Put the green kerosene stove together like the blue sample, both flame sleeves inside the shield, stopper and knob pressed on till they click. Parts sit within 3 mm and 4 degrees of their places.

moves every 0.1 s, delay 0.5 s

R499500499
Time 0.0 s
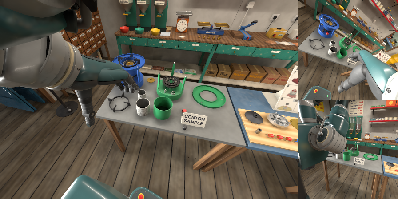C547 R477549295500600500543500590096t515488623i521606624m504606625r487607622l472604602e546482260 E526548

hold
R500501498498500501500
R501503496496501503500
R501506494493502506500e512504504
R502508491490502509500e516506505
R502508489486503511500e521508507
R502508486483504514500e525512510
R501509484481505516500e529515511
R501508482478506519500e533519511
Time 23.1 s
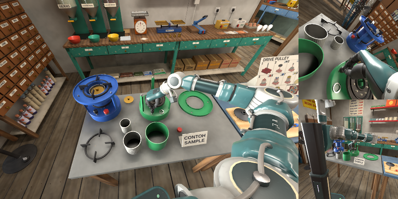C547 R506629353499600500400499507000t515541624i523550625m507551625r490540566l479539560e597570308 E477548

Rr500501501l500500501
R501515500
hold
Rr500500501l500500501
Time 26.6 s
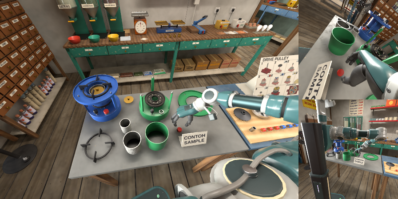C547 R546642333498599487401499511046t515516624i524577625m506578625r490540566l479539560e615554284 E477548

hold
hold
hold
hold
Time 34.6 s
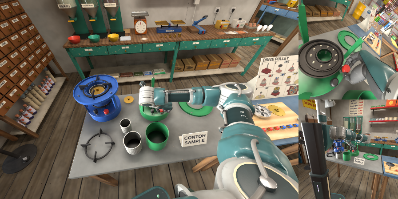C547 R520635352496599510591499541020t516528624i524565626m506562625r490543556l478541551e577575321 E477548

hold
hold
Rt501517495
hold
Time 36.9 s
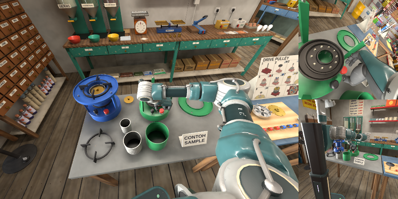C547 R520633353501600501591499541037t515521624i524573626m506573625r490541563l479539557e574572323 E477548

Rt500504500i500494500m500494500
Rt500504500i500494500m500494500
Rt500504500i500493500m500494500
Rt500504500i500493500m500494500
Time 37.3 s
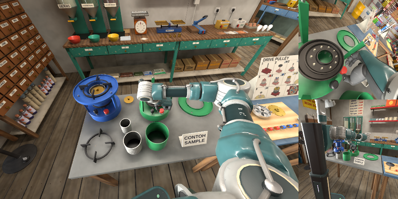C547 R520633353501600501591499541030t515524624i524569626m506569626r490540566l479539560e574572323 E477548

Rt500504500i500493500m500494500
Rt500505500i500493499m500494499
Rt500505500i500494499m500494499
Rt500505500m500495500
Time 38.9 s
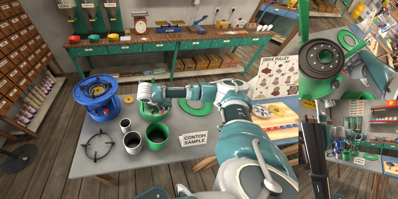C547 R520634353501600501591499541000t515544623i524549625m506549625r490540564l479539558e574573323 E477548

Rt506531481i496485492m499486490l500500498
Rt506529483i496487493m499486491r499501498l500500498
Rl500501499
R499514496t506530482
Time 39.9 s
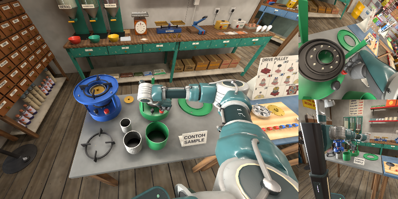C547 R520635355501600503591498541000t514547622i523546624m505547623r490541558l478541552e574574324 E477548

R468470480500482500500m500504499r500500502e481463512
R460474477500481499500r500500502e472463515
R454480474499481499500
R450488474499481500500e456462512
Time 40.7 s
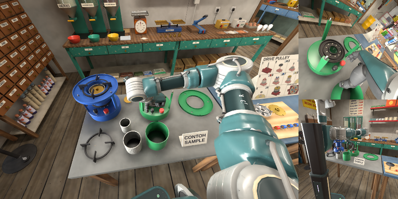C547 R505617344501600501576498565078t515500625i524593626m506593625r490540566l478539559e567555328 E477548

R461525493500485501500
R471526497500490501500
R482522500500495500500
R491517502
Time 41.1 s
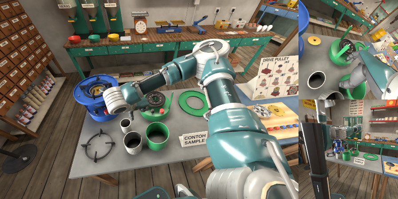C547 R484617334501600501555499583078t515500625i524593626m506593625r490540566l478539559e547544333 E477548

R496509501
hold
R499499499
hold
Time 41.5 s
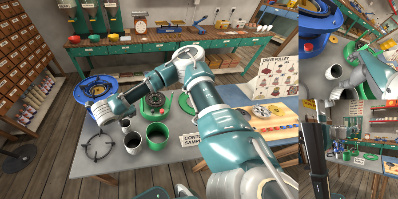C547 R470627332500600501538499592078t515500625i524593626m506593625r490540566l478539559e533549333 E477548

hold
hold
R499508499
R498517499500499501500
R497526499e494515499
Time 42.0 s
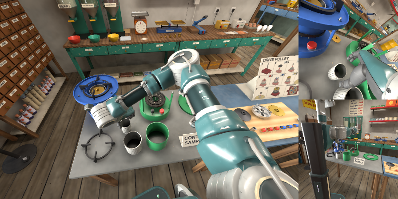C547 R468630332500600501538499593078t515500625i524593626m506593625r490540566l478539559e531552333 E477548

R498529499e494515499
R498524499
R499516498
R500507498
hold
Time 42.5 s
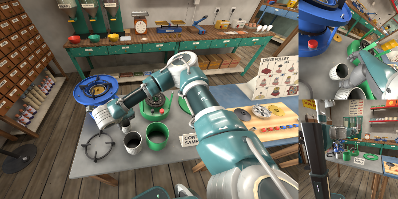C547 R468635333500600500537500593078t515500625i524593626m506593625r490540566l478539559e530554333 E477548

R500500499
hold
R499500499
hold
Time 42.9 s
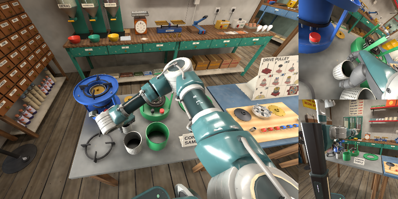C547 R467644333500600500537500593078t515500625i524593626m506593625r490540566l478539559e528559333 E477548

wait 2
Rt500505500i500496500m500494500
Rt500510500i500491500m500489500
Rt500511500i500490500m500488500
Rt500509500i500490500m500495500
Rt500503500i500497500m500496500
Rt500498500i500501500m500499500
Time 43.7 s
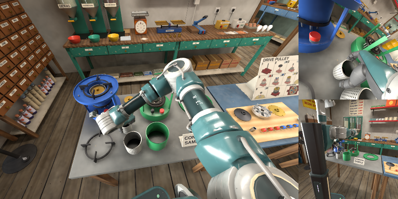C547 R467644333500600501537500593078t515500625i524593626m506593625r490540566l478539559e528560333 E477548

Rt501517498i499492499m500491498r500500499l501500499
Rt503537491i499482497m500483495r500500497l501500497
Rt504550483i498475495m499475492
Rt503542487i498478496m499479494r500500497
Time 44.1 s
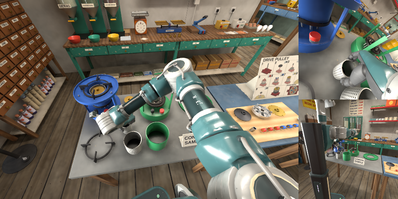C547 R467644333500600501537500593059t515510625i524584626m506583625r490540566l478539559e528560333 E477548

Rt503536490i498480496m500480495r500500497l501500498
Rt502528494i498484498m500484497l501501498
Rt501519497i499488499m501489498r500500497l500501498
Rt501514498i499492499m500492499r500500497l500500498
R500496499t500510499i499494499m500493499l500500498
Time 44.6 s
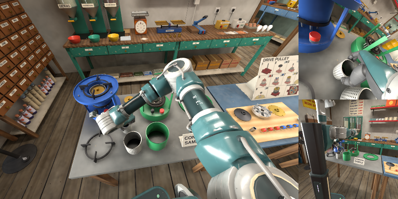C547 R467644333500600501537500593052t515514624i524581625m506580625r490540563l479539557e528560333 E477548

R500491499t500508499i499495499m500495499r500501498l500501498
R499485499t500507500i499496500m500496500
R499482499t501506500i500497500r500502500
R500482499t501511499i500495500m500495499
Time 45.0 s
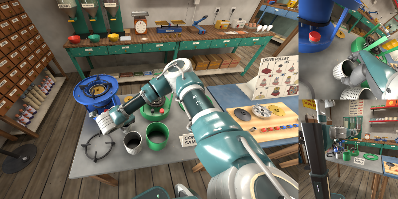C547 R467644333499600501537500593053t515513624i524581626m506580625r490540560l479540554e528560333 E477548

R500486499t501515498i499493499m500493498r499502499
R499491499t501519498i499492499m500491498
Rt501517498l500501499e499496500
Rt500516499m501492499r500501499
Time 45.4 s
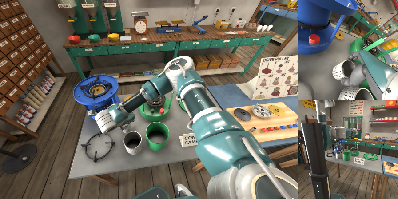C547 R467640333499600501537500593054t515511624i524581625m506580625r490541558l479541552e529558333 E477548

Rt500514499i499493500m501493499
Rt500513499i499494500
Rt501512499m500494499r500500499
Rt501511499i499495500
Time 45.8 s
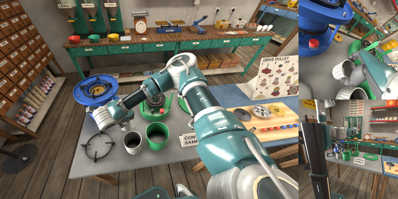C547 R467635333499600501537500593053t515512624i524581625m506579625r490543557l479541552e530555333 E477548

hold
hold
R502490498500497500500t500512499i499494499
R505480498500494500500t500513499
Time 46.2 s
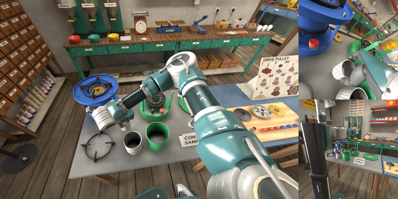C547 R467635333500600501537500593054t515511625i524581626m507579626r490543557l478542551e530555333 E477548

R510468498500490500500
R516462498500487499500e530470499
R524458500500484499500e544467496
R530459501500483500500e554469491
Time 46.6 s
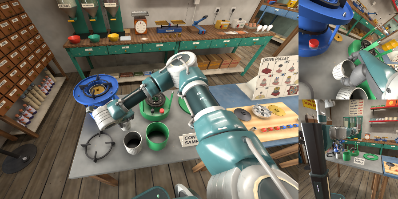C547 R467635333500600501537500593054t515511624i524581626m506580626r490543556l478542551e530555333 E477548

R536464504499482500500
R539469508499481499500
R541476512500481499500
R540482516500482500500
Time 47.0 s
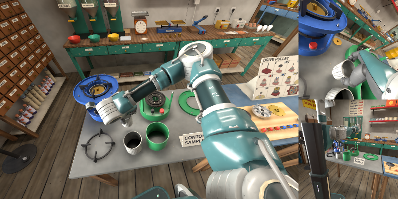C547 R472622333500600501522499598054t515511624i524581625m506580626r490543556l478542551e538547333 E477548

R539489521500482500500e566509464
R536495526500481499500e559511463
R532501532500481499500
R527506537500482500500
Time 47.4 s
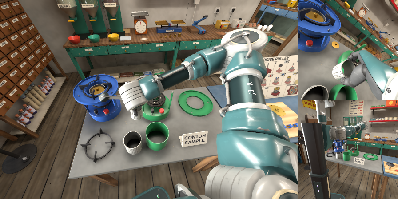C547 R487607336500600500496500600054t515511624i524581625m506580626r490543556l478542551e563536328 E477548

R520511543500488500500
R513514545
R505515542501498500500
R500513535
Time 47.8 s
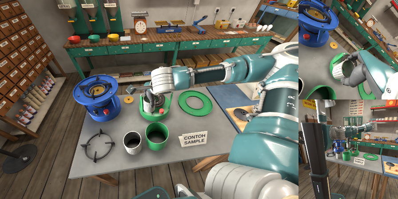C547 R501604344500600500473500596054t515511624i524581625m506580626r490543556l478542551e589539315 E477548

R498509524501500500500e490498509
R497505515
R498502506
hold
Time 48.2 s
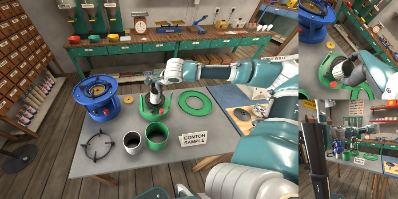C547 R511609364501600500456501590054t515511624i524581625m506580626r490543556l478542551e596544309 E477548

hold
hold
hold
R499503498
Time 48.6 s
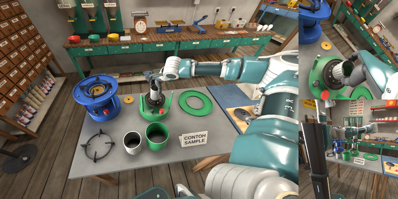C547 R510612374501600500456500590054t515511624i524581625m506580626r490543556l478542551e592543313 E477548

R499506498501500499500
R500510498
R500511498
R500509498
R499505499
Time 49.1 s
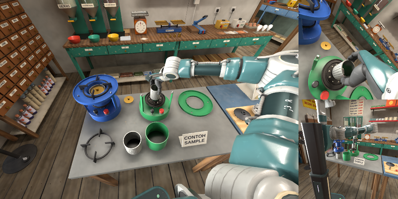C547 R510613374501600501456500590054t515511624i524581625m506580626r490543556l478542551e592543313 E477548

hold
hold
hold
hold
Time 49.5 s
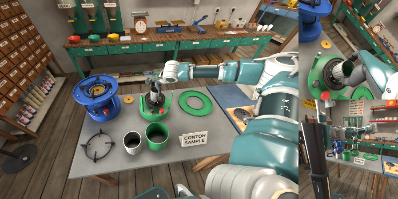C547 R510617374501600501456500590054t515511624i524581625m506580626r490543556l478542551e591545314 E477548

hold
Rt500506500i500497500m500497499
R500500499500499500500t499500500i500499500m500499500
Rt500499500i500501500m500501500
R500498499500500500500t500499500i500502500m500502500
R499489498500501500500t500499500i500503500m500503500
R498478497t500498500i500503500m500503500
R496467491500498500500t500493500i500508500m500510500r500498503l500498502
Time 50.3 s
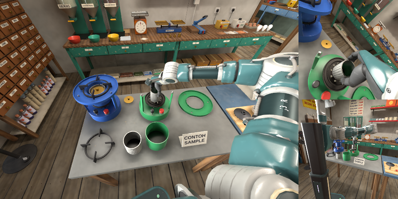C547 R510618374501600501456500590054t515511625i524581625m506579625r490543556l478542551e591545314 E477548

R492462483500494500500t500488500i500513500m500514500r500497504l500499502e507487492
R486466469500489500500t500484500i500517500m500518500r500498506l501498506
R480473458500485500500t500485498i500515499m500517500l500500504
R478483452500483500500i500509498l500499502
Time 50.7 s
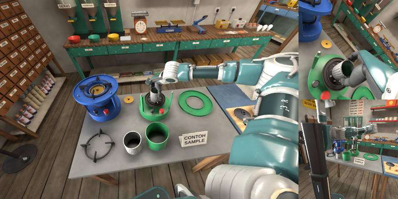C547 R511617374501600501456500590058t515509625i524582625m506581625r490543556l478542551e591545314 E477548

R477489450499482500500r500500502l500500502
R477499449499482500500r500500502
R476507450499482500500i500503499r500500502
R477517452499482501500r500500502l500500502e494502505
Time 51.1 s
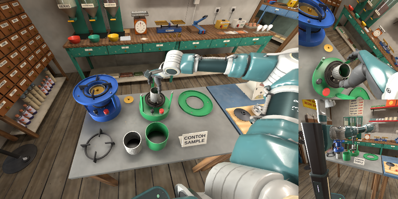C547 R508604369501600501451499587078t515500625i524593626m506593626r490541559l478541553e594541311 E477548

R478524454499483501500r500500502e491503508
R480528455499484501500l501500501e488505510
R480531456499485500500l501499501
R480531457500485500500
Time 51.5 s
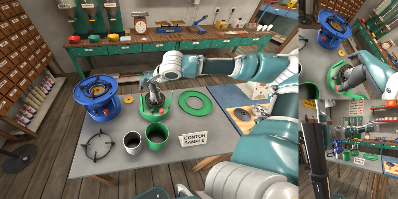C547 R499598348501600501429499571096t515488623i524602626m506607626r490540563l478540557e595540310 E477548

R480531458500485501500
R484530464499488501500
R488527472499491501500
R492521481500494500500
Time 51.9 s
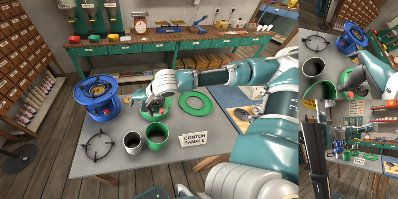C547 R490607329500600501414500552096t515488623i524604625m506607626r490540566l478540559e592541313 E477548

R495515488500496500500
R497508494500498500500
hold
hold
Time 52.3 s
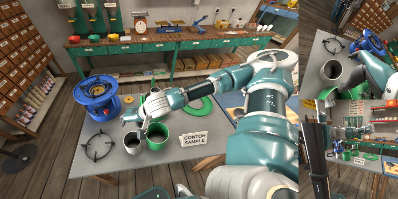C547 R482620313500600500406499533096t515488623i524604625m506607626r490540566l479539560e583546320 E477548

hold
hold
hold
hold
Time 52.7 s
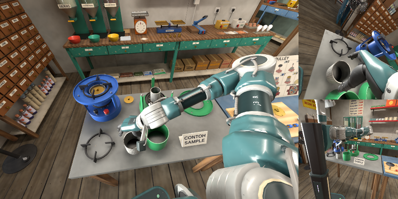C547 R480627307500600500404500527096t515488623i524604625m506607626r490540566l479539560e579551323 E477548

hold
Rt500499500i500503499
Rt500492497i499511495m500505497r500501505l500500502
Rt500484492i498514492m499513492r498511532l500500516
Rt501480486i498520486m498516488r496548548l496524541
Rt501483487i498519485m498515488r494584533l492566537
Rt500490491i499513488m499512490r497573512l487583508
Rt497496496m499508494r502547491l491563485
Rr503518491l499529480
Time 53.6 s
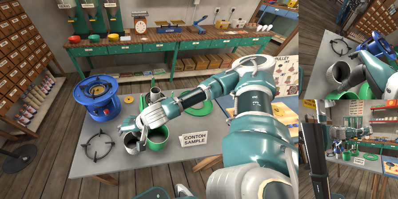C547 R480627307499600500404499527096t515483621i523609623m506609624r490541569l479539561e579551323 E477548

Rt500500499i500498501m499500500r502506497l503506495
R499502498t502506505i500492506m500493506r500494506l505493507
R499505498t502512509i500487510m500488510r500489509l503490510
R499510498i500488509m500488509r500488509l502489510e499505501
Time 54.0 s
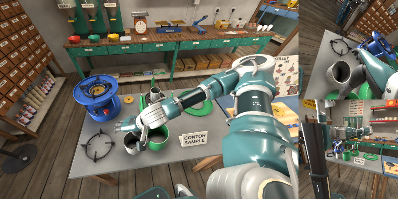C547 R480627307499600500404499527096t516464608i521629608m504627610r485619611l469609598e579551323 E477548

R498514499t500509506i500488508m500488508r500488508l500495504e497508502
R498518499501500501500t500506503i500495503m500495503r500495503l499496503
R498519498t500504503i500496503m500495503r500495503
R499518498t500504502i500497502m500497502
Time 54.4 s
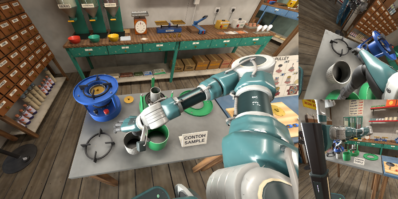C547 R480627307499600500404499527096t515466609i521625611m504626612r487625609l471618591e579551323 E477548

R499516498t500505503m500497502
R499512499t500503501i500496502m500497501r500499501
R499508499t500516504i500487504m500492502
R499504499t500501500i500500501m500500501
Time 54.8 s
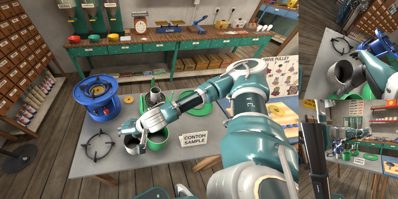C547 R480634307499600500404499527096t515478617i521613620m504614621r487613618l472607600e577555324 E477548

Rt500510503i500496501m500498501
Rt500493499i500506498m500504499l500503498
R500500499t500495499
Ri500505498
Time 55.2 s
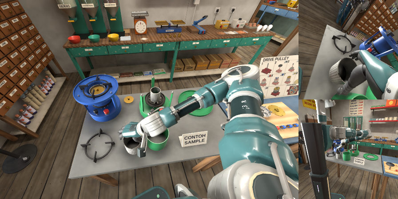C547 R480639307499600500404499527096t515483620i521610622m504611623r488611619l472606601e577560324 E477548

hold
hold
Rr500499500l500498501
Rt500505503i500494503m500494502r500493502l500492505
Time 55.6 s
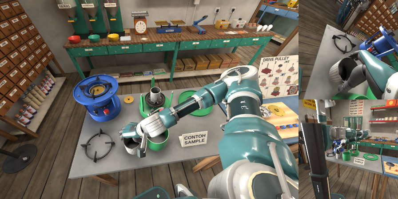C547 R479640307499600501404499527096t515489622i521606623m504609624r488611620l472607600e576561324 E477548

Rt500511504i500489504m500488502r500488502l500488507
Rt500511503i500489503l500491505
Rt500510502i500491502m500490501r500490501l501494503
Ri500499500l501496502
Rt500499499m500495500r500495500l500497501
Rt500494498i500498500m500499500r500497500l500499501
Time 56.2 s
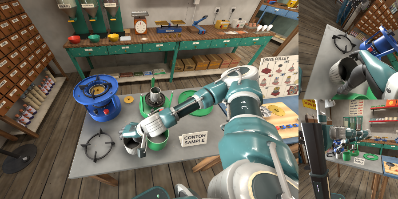C547 R480641307499600501404499527096t515484621i521609622m504609623r488609620l472606601e576561324 E477548

Rt500503500i500493501m500497500
Rt500512502i500489502m500496500
Rt500522504i500483500m500489499r500498500
Rm500488500r500492500l500495501
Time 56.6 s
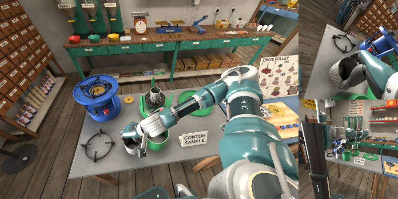C547 R480641307499600501404499527087t515495624i521599625m504597625r488596622l473595607e577561324 E477548

hold
Ri499487500m500490500
Rr500499500
hold
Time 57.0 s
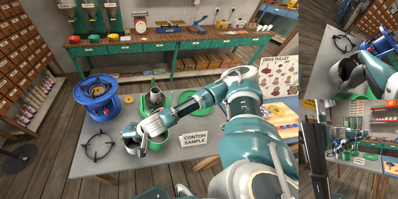C547 R480641307499600501404499527085t515494624i521595626m504595625r488593622l473592608e577561324 E477548

hold
R499497499e500496500
R499492498e501490501
R499485498e502489499
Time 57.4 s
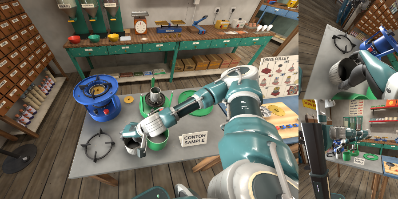C547 R480640307499600501404499527084t515494624i521593625m503593626r487588622l474584610e576561324 E477548

R500481498
R500482499
R500487499
R499492499
hold
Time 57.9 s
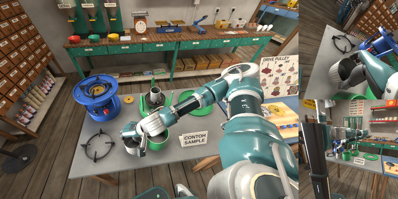C547 R479639307499600501404499527084t515494624i521593625m503593626r487589622l474584611e576559324 E477548

hold
hold
hold
R500489499
